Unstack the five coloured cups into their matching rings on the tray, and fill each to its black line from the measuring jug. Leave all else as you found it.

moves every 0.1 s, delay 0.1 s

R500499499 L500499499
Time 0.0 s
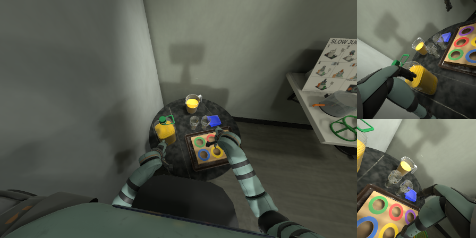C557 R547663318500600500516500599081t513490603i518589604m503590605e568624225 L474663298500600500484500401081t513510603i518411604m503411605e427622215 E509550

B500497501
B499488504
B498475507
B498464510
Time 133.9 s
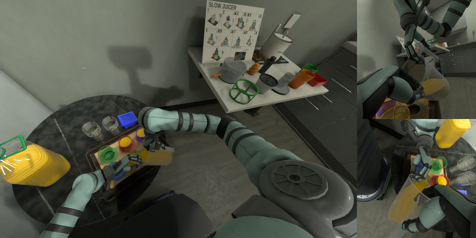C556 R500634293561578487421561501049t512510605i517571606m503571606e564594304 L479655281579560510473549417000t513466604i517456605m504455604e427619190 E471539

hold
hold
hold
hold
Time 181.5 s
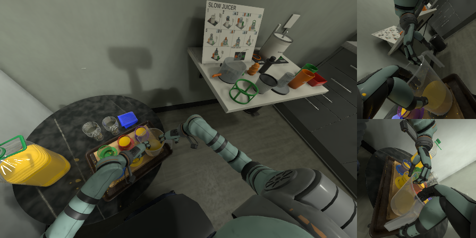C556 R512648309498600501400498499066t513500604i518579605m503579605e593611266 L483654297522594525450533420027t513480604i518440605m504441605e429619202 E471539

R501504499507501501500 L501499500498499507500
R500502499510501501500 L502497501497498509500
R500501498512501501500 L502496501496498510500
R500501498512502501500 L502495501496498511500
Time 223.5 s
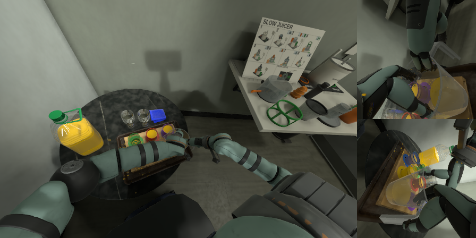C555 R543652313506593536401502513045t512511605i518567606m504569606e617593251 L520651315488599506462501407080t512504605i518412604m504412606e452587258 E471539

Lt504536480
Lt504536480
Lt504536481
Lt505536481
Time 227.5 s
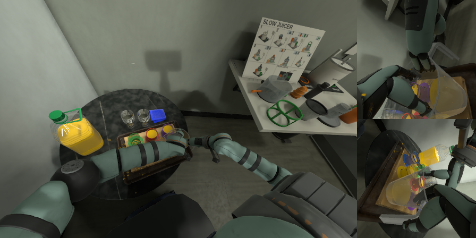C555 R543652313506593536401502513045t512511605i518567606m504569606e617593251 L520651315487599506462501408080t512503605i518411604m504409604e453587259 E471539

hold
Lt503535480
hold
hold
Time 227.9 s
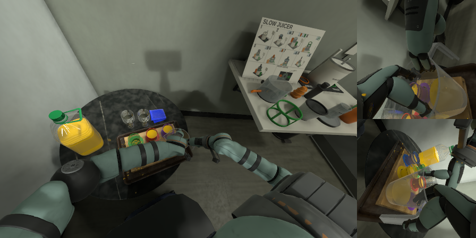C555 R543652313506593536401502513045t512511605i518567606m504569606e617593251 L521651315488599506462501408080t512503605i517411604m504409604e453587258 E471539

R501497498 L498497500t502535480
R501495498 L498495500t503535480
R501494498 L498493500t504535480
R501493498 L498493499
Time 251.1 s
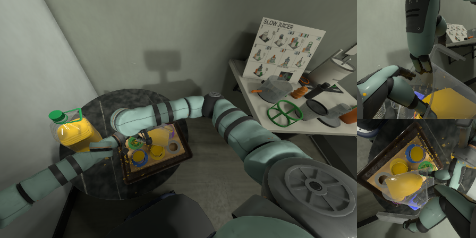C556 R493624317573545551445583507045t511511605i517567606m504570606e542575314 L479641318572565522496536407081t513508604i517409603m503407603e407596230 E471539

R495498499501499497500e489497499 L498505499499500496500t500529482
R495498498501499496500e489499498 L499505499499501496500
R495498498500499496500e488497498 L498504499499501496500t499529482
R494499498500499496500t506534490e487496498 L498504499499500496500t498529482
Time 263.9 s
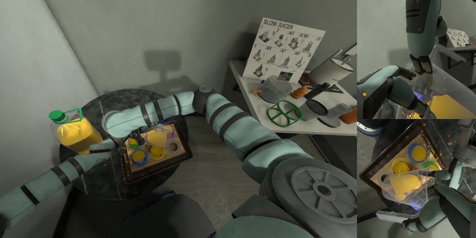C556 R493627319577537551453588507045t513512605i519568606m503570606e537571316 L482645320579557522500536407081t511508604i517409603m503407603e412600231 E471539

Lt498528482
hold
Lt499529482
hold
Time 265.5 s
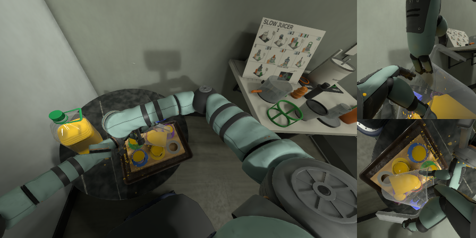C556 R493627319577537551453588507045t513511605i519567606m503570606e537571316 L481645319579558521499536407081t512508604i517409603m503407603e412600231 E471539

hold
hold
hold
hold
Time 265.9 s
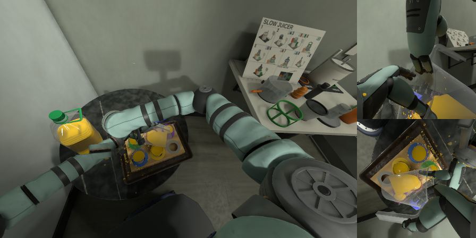C556 R493627319577537551453588507045t513511605i519567606m503570606e537571316 L481645319579558521499536407081t513509604i517409603m503407603e412600231 E471539

hold
hold
hold
hold
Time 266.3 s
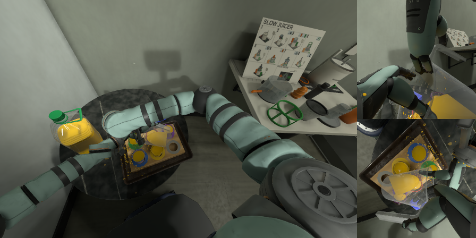C556 R493627319577537551453588507045t513511605i519567606m503570606e537571316 L481645320579558521499536407081t513509604i517409603m503407603e412600231 E471539

Lt499528482
hold
hold
hold
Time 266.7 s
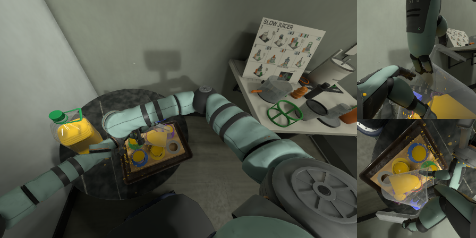C556 R493627319577537551453588507045t513511605i519567606m503570606e537571316 L481645320579558521499536407081t513509604i517409603m503407603e412600231 E471539

hold
Lt500529482
hold
hold
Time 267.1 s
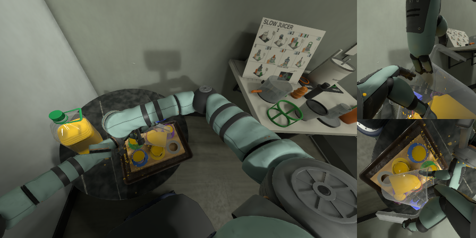C556 R493627319577537551453588507045t513511605i519567606m503570606e537571316 L481645320579558522499536407081t513509604i517409603m503407603e412600231 E471539

Rt504534489m500483495
Lt499529482
hold
hold
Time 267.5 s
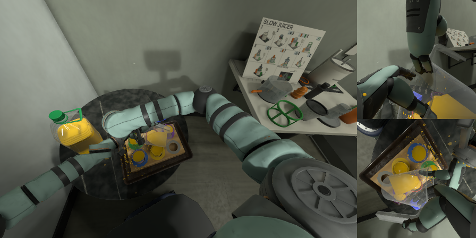C556 R493627319577537551453588507045t512512605i519567606m504570606e537571316 L481645319579558522499536407081t513509604i517409603m503407603e412600231 E471539

hold
hold
hold
hold
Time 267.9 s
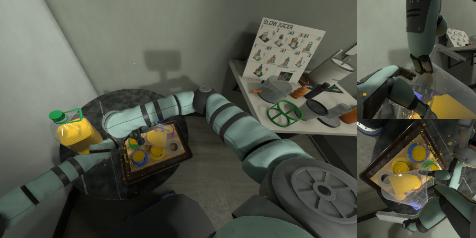C556 R493627319577537551453588507045t512512605i519568606m504570606e537571316 L481645319579558521500536407081t513509604i517409603m503408604e412600231 E471539

hold
hold
Lt500528482
hold
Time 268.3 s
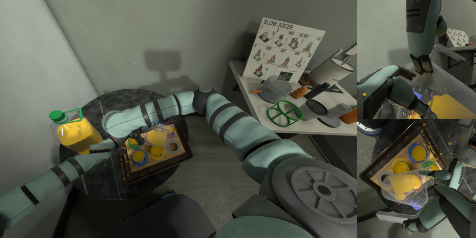C556 R493627319577537551453588507045t512512605i519568606m504570606e537571316 L481645319579558521500536407081t513509604i517409603m503408604e412600231 E471539

Lm495474488
hold
Lt498529482
Lt497529482
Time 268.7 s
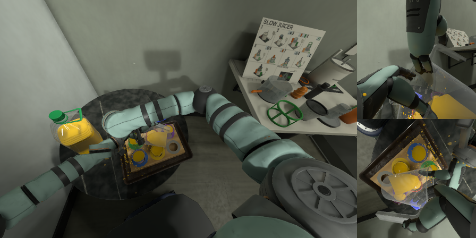C556 R493627319577537551453588507045t512512605i519568606m504570606e537571316 L481645319579558522500536407081t513509603i517409603m503408604e412600231 E471539

Lt495529482
Lt496529481m495473488
hold
hold
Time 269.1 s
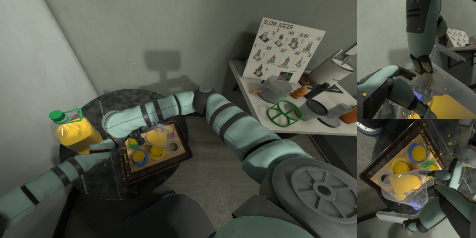C556 R493627319578537551453588507045t513512605i519568606m504570606e537571316 L481645320579558522500535407081t512509604i517409603m503407604e412600231 E471539

R500496499500499501500 Lt498529481m495474488
hold
Lt496530482
R500497498 Lt497530481
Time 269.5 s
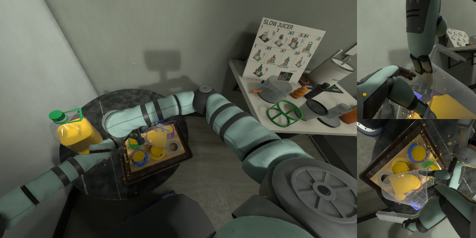C556 R493627319578537551453588507045t513512605i519568606m504570606e537571316 L481645320579557522500535406081t512508604i517409603m503407604e412600231 E471539

hold
hold
Lt497529482
Lt498529481
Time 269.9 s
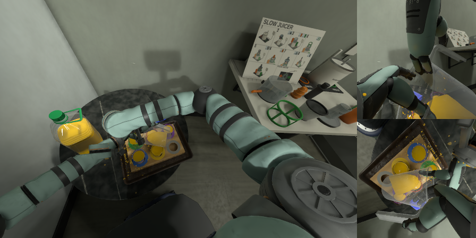C556 R493627319578537551453588507045t513512605i519568606m504570606e537571316 L481645319579558522500535406081t511508604i517409603m503407604e412600231 E471539

hold
hold
Lm496475488
hold
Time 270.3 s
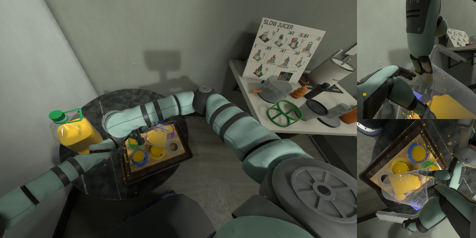C556 R493627319578537551453588507045t513512605i519568606m504570606e537571316 L481645319579558522500535406081t511508604i517409603m503407604e412600231 E471539

hold
Lt499529482
hold
hold
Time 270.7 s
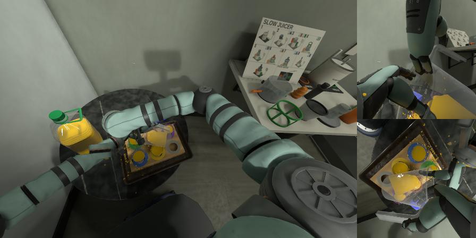C556 R493627319578537551453588507045t513512605i519568606m504570606e537571316 L481645320579558522500535406081t511509604i517409603m503407604e412600231 E471539

Lt500529482
hold
hold
Rt505534490i498476494 Lt500529482m496474487
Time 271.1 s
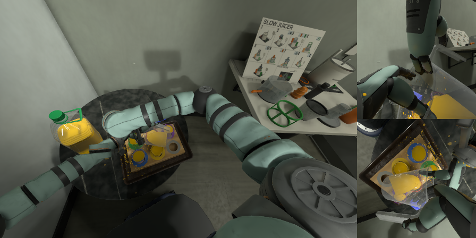C556 R493627319577537551453588507045t513512605i519568606m504570606e537571316 L481645319579558521500535406081t512509604i517409603m503407604e412600231 E471539

hold
hold
hold
hold
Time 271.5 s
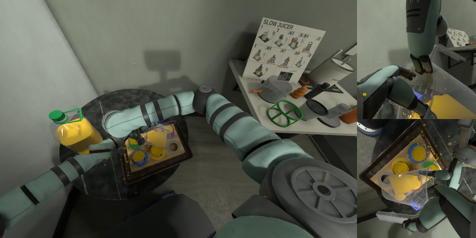C556 R493627319577537551453588507045t513512605i519567606m504570606e537571316 L481645319579558521500535406081t512509604i517409603m503407603e412600231 E471539

L501501499
hold
Lm496473487
Lt500528482
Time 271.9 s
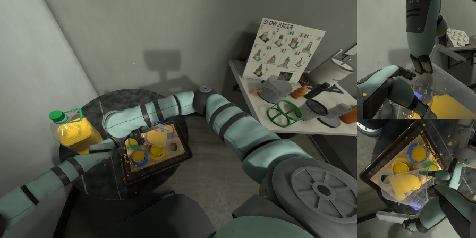C556 R493627319577537551453588507045t513512605i518567606m504570606e537571316 L481645320579558521500535407081t512509604i517409603m503407603e412600231 E471539

hold
hold
hold
hold
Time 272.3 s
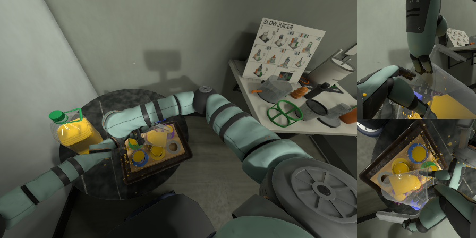C556 R493627319577537551453588507045t513512605i518567606m504570606e537571316 L481645320579558522500536407081t512509604i517409603m503407603e412600231 E471539

Lt500529482
hold
hold
hold
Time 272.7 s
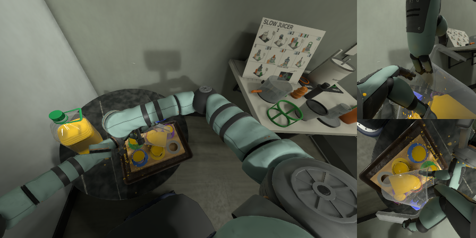C556 R493627319577537551453588507045t513512605i518567606m504570606e537571316 L481645320579558522500536407081t512509604i517409603m503407603e412600231 E471539

Lm496472487
hold
hold
Lt498530482
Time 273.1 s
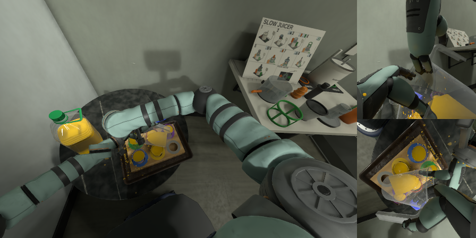C556 R493627319577537551453588507045t513511605i518567606m504570606e537571316 L481645320579558522500536407081t512508604i517409603m504407604e412600231 E471539

Lt499530481
hold
hold
Lt500530481m496473487
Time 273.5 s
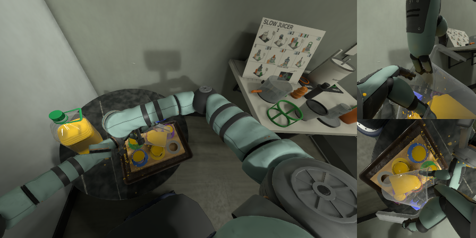C556 R493627319578537551453588507045t513511605i518567606m504570606e537571316 L481645320579558522500536407081t512508604i517409603m504406604e412600231 E471539

hold
R501495498 L501500499t502530481
R501491498501499502500 L501495499499501502500
R502488499501500504500 L501491500500501504500m495473487
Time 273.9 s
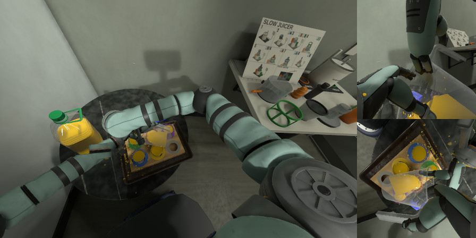C556 R493627319578537551453588507045t513512605i518567606m504570606e537571316 L481645319579558522500536407081t512508604i517409603m504407604e412600231 E471539

R504488498502500506500 L502490500500501506500t501530482
R506488498502501508500 L503489500500502508500
R508489498502501510500 L502489500501503510500t500530482
R508490498503501512500 L502489501501503511500t500530481m494473487
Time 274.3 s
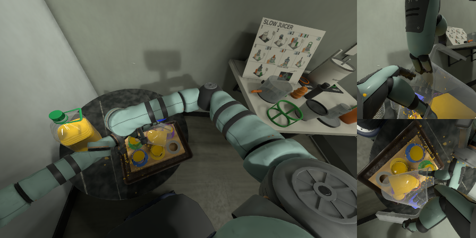C556 R495623319575542550447584509045t513511605i518567606m504570606e541569318 L482641320574564522495537407081t513508604i517409603m504407604e409596233 E471539

R509491498503502514500 L502489501501503513500t500530481
R509493497503503515500 L502488501502503515500
R509494497504503516500e529512498 L502489502502503516500
R508496497504503517500e530514496 L501489502502504517500
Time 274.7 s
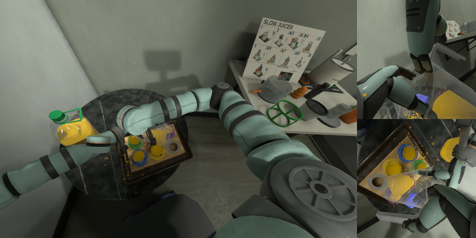C556 R498621318568555549432572514045t512511605i518567606m504570606e552569320 L482636320562576522484539409081t513508604i517409603m504407604e406588237 E471539

R507497497504503518500e530512496 L500490502502504518500t500530482
R506499497504503518500e529511495 L499491502502504518500
R505501498504503518500e528512493 L498493502502504518500
R503503498505503518500e527512492 L497494503502503518500
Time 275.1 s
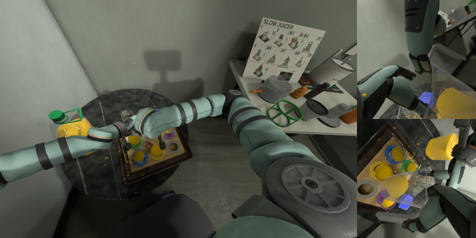C556 R501622318555568549417551522045t512511605i518567606m504570606e564574318 L482632322542588523470537412081t513508604i517409603m503407604e405576245 E471539

R502506498505503517500 L496496503502503517500t499530481m495473486
R501507497504503517500 L495498502502503517500
R499507497504502516500 L495498502502503517500e510475516
R498505498504502515500 L494497503502502515500t498530481e511475515
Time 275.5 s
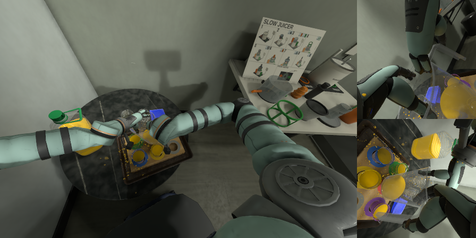C556 R497624316539577550408528529045t512512605i518567606m504570606e571578312 L476629321520595526457532416081t513508604i517409603m503407604e403564250 E471539

R498503498504502514500 L494495502502502514500t497529482e510478512
R497502498503502512500 L494494502501502513500
R497501498503501510500 L494495502501502510500
R498500498503501509500 L494496502501501508500t499529481
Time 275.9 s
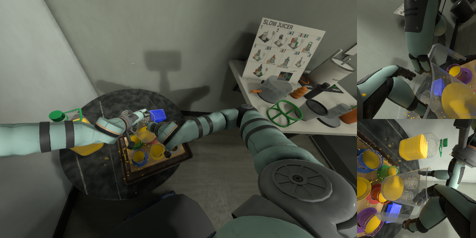C556 R499628318526582552406508533045t512511605i518567606m504570606e580582311 L478629324502596529447525419081t513509604i517409603m503407603e410557257 E471539

R499499498502501506500 L495497501500500506500
R500498498502500504500 L496498500500500504500
L497498500
R501499498 Lt500529482m496472486
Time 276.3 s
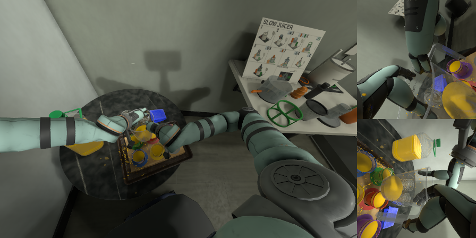C556 R497629318519583553406500534045t512511605i518567605m504570606e581584309 L476627325495595531444522420081t513509603i517409603m503408603e411554258 E471539

hold
Lm496471486
L498500500t499529482
Lm496471486
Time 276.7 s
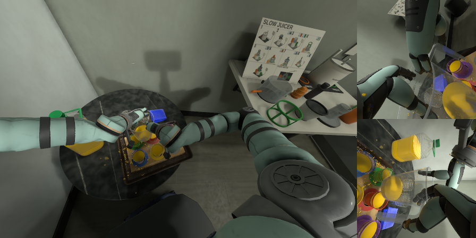C556 R497629318518583553406499534045t512511605i518567605m504570606e582584309 L476627325494595531444522420081t514509604i517409603m503408603e411553258 E471539

hold
hold
hold
hold
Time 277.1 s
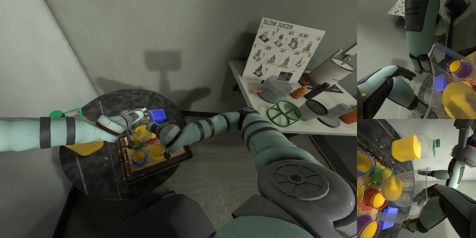C556 R497629318519583553406499534045t512511605i518567605m504570606e582584309 L476627325494595531444522420081t514509604i517409603m503407603e411553258 E471539

Rt507534490
Lm497471486
hold
hold
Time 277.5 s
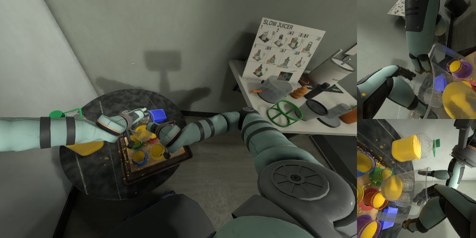C556 R497629318519583553406499534045t513511605i518567605m504570606e582584309 L476627325494595531444522420081t513509604i517409603m503407603e411553258 E471539

Lm496471486
hold
hold
Lt499529482
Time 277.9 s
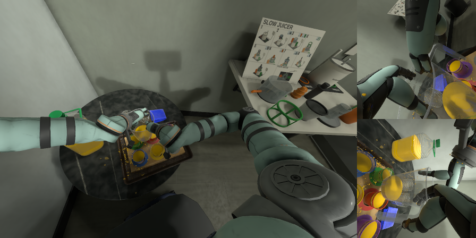C556 R497629318519583553406499534045t513511605i518567605m504569605e582584309 L476627325494595531444522420081t513509604i517409603m504407604e411553258 E471539

hold
hold
Lm495471486
hold
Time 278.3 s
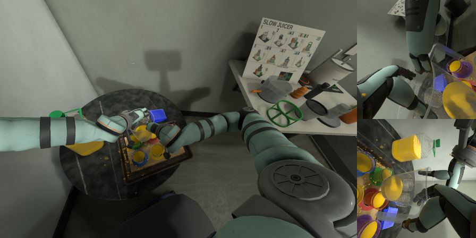C556 R497629318519583553406499534045t513511605i518567605m504569605e582584309 L476627325494595531444522420081t513509604i517409603m504407604e411553258 E471539

hold
Lt499529482
hold
hold
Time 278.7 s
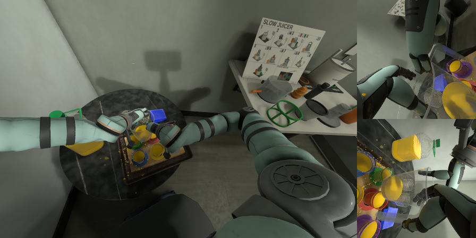C556 R497629318519583553406499534045t513511605i518567605m504569605e582584309 L476627325494595531444522420081t513508604i517409603m504407604e411553258 E471539

hold
Lt499529482
hold
Lt498529482
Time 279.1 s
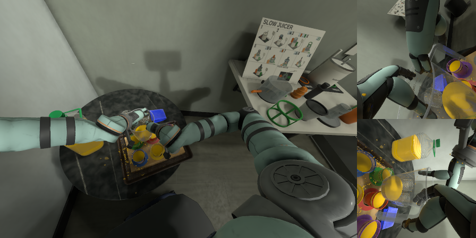C556 R497629318519583553406499534045t513511605i518567605m504569605e582584309 L476627325494595531444522420081t513508604i517409603m504406604e411553258 E471539

Rt505535489m500484496 Lm494472485
hold
hold
Lm495473486
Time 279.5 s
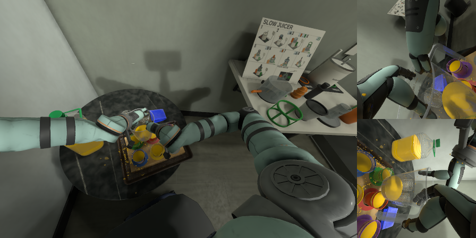C556 R497629319519583553406499534044t513511605i518567605m504569606e582584309 L476627325494595531444522420081t512508604i517409603m503406604e411553258 E471539

hold
Lt499528483
hold
hold
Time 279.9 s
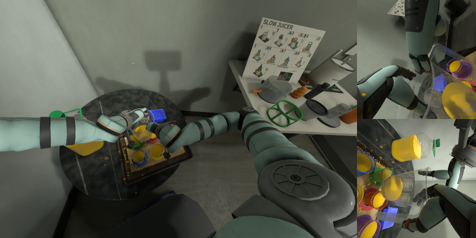C556 R497629318519583553406499534044t513511605i518567605m504569606e582584309 L476627325494595531444522420081t512508604i517409603m503406604e411553258 E471539

hold
R501498497501500501500 Lm495473486
hold
hold
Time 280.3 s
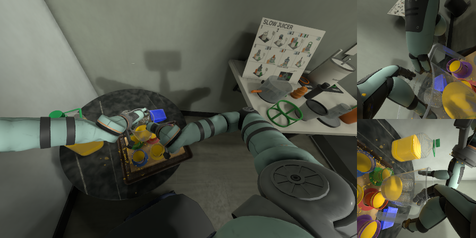C556 R497629318519583553406499535044t513511605i518567605m504569606e582584309 L476627325494595531444522420081t512508604i517409603m503406604e411553258 E471539

hold
hold
Lt499527484
hold
